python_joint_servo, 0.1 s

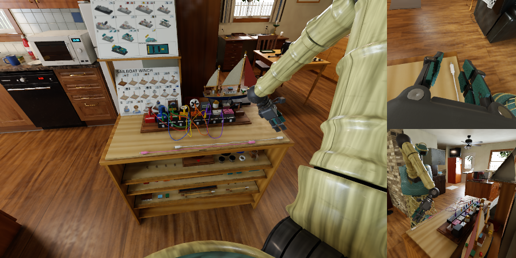R joints 153 37 -25 108 -79 -63 -22, 476 -764 108, -40 -57 -72, -70 69 -16, 47. Torso joints 621. Base. Head -29 39. Camera 125 -43 620, 67 -38 -64, -49 -87 0
arm.servo_j([2.673, 0.648, -0.428, 1.893, -1.373, -1.106, -0.384])
arm.gripper.move(0.047)
torso.move(0.621)
base.move(0.000, 0.000, 0.000)
head.move(-0.514, 0.689)

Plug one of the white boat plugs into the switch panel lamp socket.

arm.servo_j([2.623, 0.634, -0.453, 1.893, -1.421, -1.107, -0.367])
